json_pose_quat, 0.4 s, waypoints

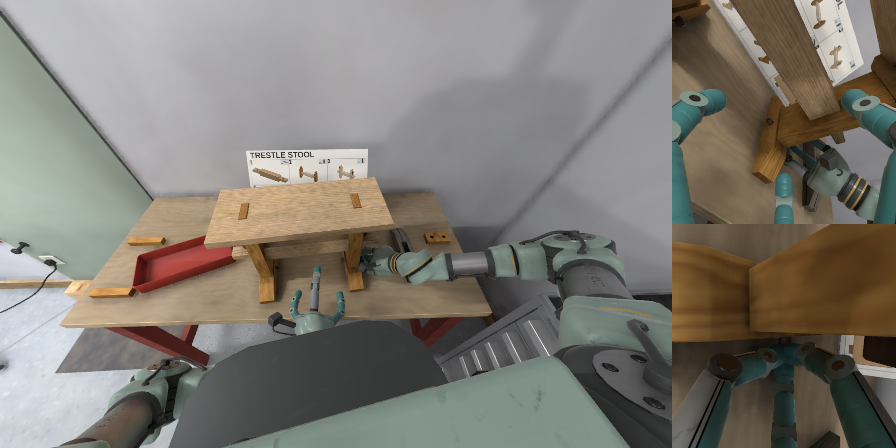R 496 -202 23, 65 36 -67, 73 -52 44, 0, tips 0 -6 146, 5 3 146, -5 3 147. L 367 -31 129, 95 -24 -21, 20 -5 98, 108, tips 0 62 147, 54 -31 146, -54 -31 147. Base. Camera 102 -19 670, 65 -14 -75, -22 -98 0
{"right": {"position": [0.496, -0.202, 0.023], "rotation": [0.027, 0.770, 0.491, 0.406], "gripper": 0.000, "thumb": [0.000, -0.006, 0.146], "index": [0.005, 0.003, 0.146], "middle": [-0.005, 0.003, 0.147]}, "left": {"position": [0.367, -0.031, 0.129], "rotation": [0.498, 0.613, 0.477, 0.387], "gripper": 0.108, "thumb": [0.000, 0.062, 0.147], "index": [0.054, -0.031, 0.146], "middle": [-0.054, -0.031, 0.147]}, "base": [0.000, 0.000, 0.000]}

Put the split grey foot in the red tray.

{"right": {"position": [0.491, -0.219, 0.032], "gripper": 0.007, "thumb": [0.000, -0.013, 0.146], "index": [0.011, 0.007, 0.146], "middle": [-0.012, 0.007, 0.147]}, "left": {"index": [0.053, -0.030, 0.146], "middle": [-0.054, -0.030, 0.147]}}
